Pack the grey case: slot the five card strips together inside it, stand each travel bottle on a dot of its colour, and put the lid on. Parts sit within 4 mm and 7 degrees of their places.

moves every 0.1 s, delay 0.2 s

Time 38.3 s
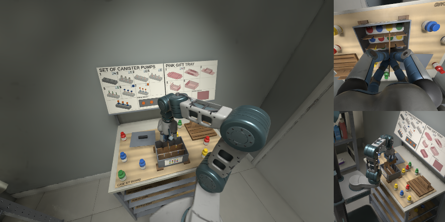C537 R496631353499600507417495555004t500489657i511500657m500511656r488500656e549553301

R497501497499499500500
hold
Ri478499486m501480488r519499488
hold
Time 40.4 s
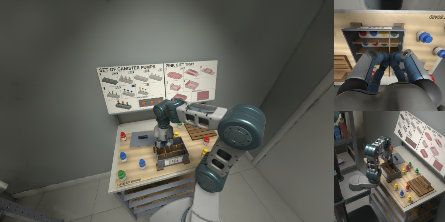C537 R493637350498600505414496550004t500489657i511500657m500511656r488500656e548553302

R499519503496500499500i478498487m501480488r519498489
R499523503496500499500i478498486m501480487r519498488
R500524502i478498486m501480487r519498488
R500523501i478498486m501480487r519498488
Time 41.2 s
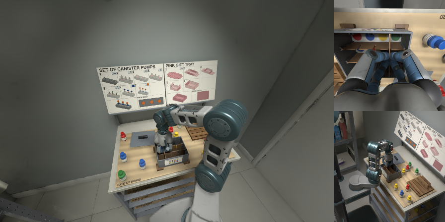C537 R493653351500600499414500550004t500489657i511500657m500511656r488500656e540553309

Ri478498486m501480487r519498488
Ri478498486m501480487r519498488
Ri478498487m502480488r519498489
Rt500507497i488499494m501490495r510499495
Rt500501500i500500499m500500499r499500500
Rt500498500i502500500m500502500r498500500
Rt500496500i504500500m500504500r496500500
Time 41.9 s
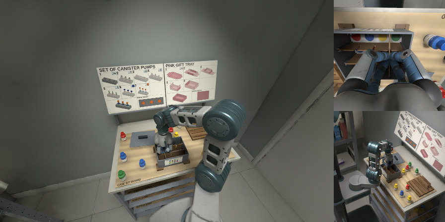C537 R493653351500600499414500550006t500488657i513500658m500513657r487500657e540553309

Rt500492500i508500500m500507500r492500500
Rt500491499i509500499m500508500r491500500
Rt500494500i506500500r494500501
Ri504500500m500503500r498500500
R500497500i501500500m500499500
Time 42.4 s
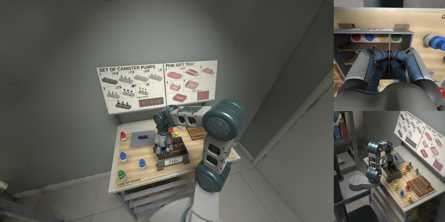C537 R493653351500600499414500550018t500481657i518500657m500518657r481500657e540553309

R500491500t500504498i493500497m500492497r507500497
R501488500t500506497i490500496m500490496r509500496
R503489500501501500500t500507497i489500495m500489495r511500495
R505493502t500498501i503500501m500502501r498500501
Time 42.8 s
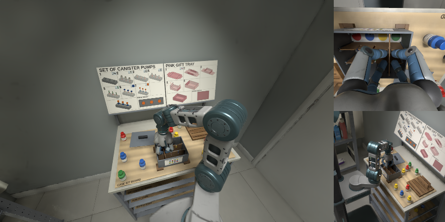C537 R493651351500600499414500550018t500480656i518500656m500518656r481500656e541553308

R509498503t500495503i508500504m500508504r493500504
R509504504
R505508502
R501510500
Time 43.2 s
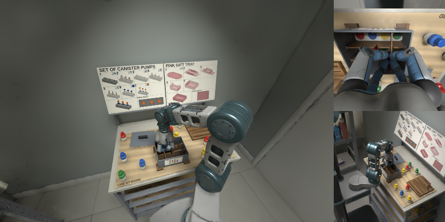C537 R496649352500600500414500551018t500480657i518500656m500517656r482500656e543553307

R500510500
R500508500i502500501m500502501
Rm500503501
R500496500
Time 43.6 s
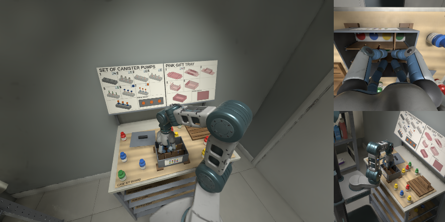C537 R496652352500600500414500551021t500479657i520500657m500519657r479500657e542553308

R500485500i503500501
R503473503501505499500i501500500
R509465509500514499500m500499500
R519470519500521500500i499500500m500499500
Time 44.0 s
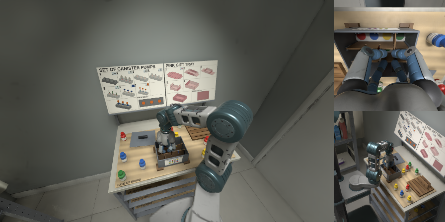C537 R497648352500600500414500552023t500479657i522500658m500522658r479500657e544553306

R530485531500524500500e507501505
R538496538500525500500
R541500541500525500500
R541501541500524500500
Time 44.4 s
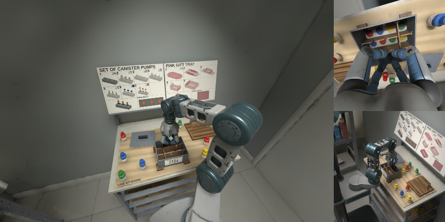C537 R506638362500600500434500575023t500479657i521500658m500521658r479500657e547553307

R541501540500524500500
R541500540501524499500
R540500540501524499500
R540500540501524500500
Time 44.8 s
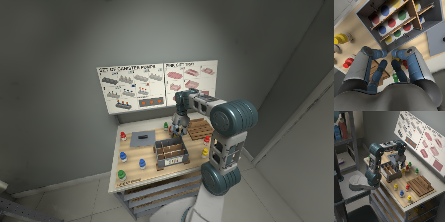C537 R523639379500600499464501593023t500479657i521500658m500521658r479500657e547555316

R540500541501525500500
R540500540501524499500
R539501540501524499500
R539505540501524500500
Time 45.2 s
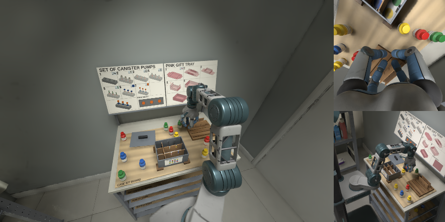C537 R540638397500600499500501600023t500479657i521500658m500521658r479500657e549559329

R539510539501524500500
R534514534500522499500
R526515528501519499500
R518513520501514499500
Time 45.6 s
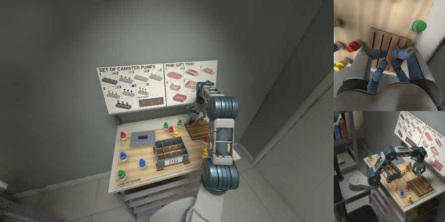C537 R557641413500600499534501594023t500479657i521500658m500521658r479500657e553568344

R511510512501508500500
R505506507501504500500
hold
hold
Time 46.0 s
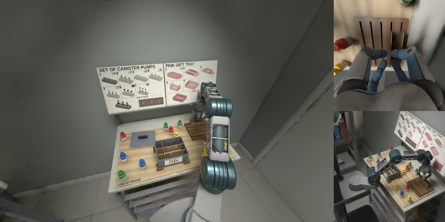C537 R564646420500600499551501586023t500479657i521500658m500521658r479500657e555573350

hold
R500500500
hold
hold
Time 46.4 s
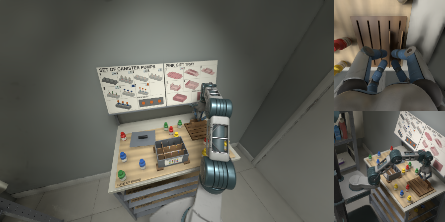C537 R564647421500600500551500586023t500479657i521500658m500521658r479500657e555573350

R500507500
R501514500
R501519500
R500518500
R500515499
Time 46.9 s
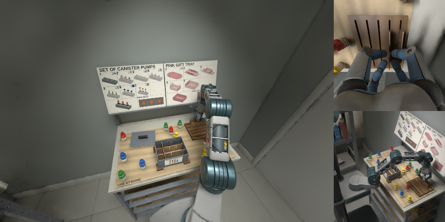C537 R565652421500600500551500586023t500479657i521500658m500521658r479500657e556574351

R500511500
hold
hold
hold
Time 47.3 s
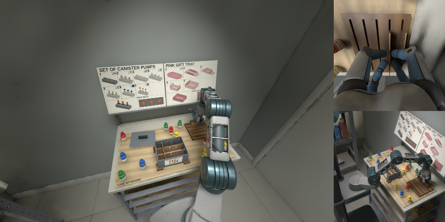C537 R565656421500600500551500586023t500479657i521500658m500521658r479500657e556575351

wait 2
Rt500505500i495500500m500494500r505500500
hold
Rt500505500i494500500m500494500r505500500
Rt500505500i494500500m500494500r505500500
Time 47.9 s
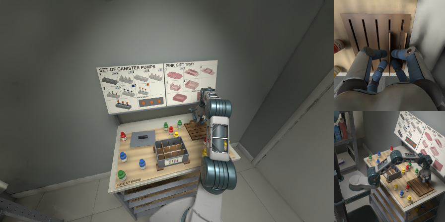C537 R565656421500600500551500586016t500482657i518500658m500517658r482500658e556575351

Rt500505500i494500500m500494500r505500500
Rt500505500i494500500m500494500r505500500
Rt500503498i495500497m500495497r504500497
Rt500508495i487500492m500487492r513500493
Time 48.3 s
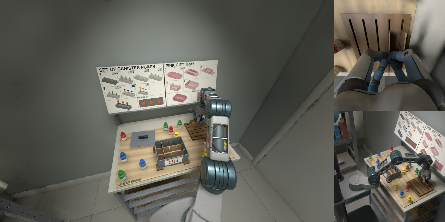C537 R565656421500600500551500586007t500487658i513500659m500513659r486500658e556575351

Rt500513491i479500486m500479486r520500487
Rt500514492i478500486m500477485r522500487
Rm500478486
Rr520500488
R500495500
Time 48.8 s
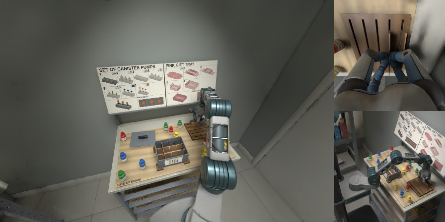C537 R565656421500600500551500586004t500488656i511500657m500511657r488500657e556575351

R500486500
R500473500500496500500e501497495
R500461499500489499500e500496495
R498454497500482499500
R492451492500477499500
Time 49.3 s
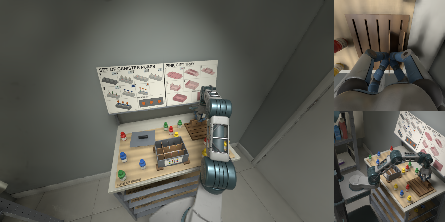C537 R565648421500600500547500588004t500488656i511500657m500511657r488500657e556573349

R483460483500475499500
R473475471500474499500
R467489463500475499500
R465496460500478499500
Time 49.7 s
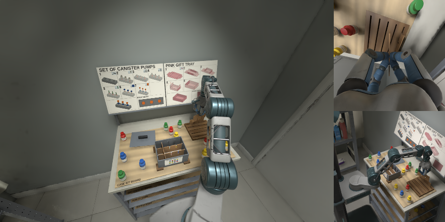C537 R560630416501600501516498599004t500488656i511500657m500511657r488500657e552566341

R464499460500479499500
R463500460500479500500
R464500460500479500500
R464500460500479500500
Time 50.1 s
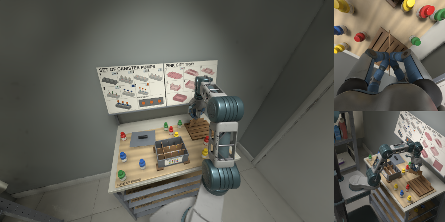C537 R545629399503600503482497598004t500488656i511500657m500511657r488500657e549557323

R464499461500479500500
R464499461500479500500e505495470
R464500461500478500500
R464501460500478501500
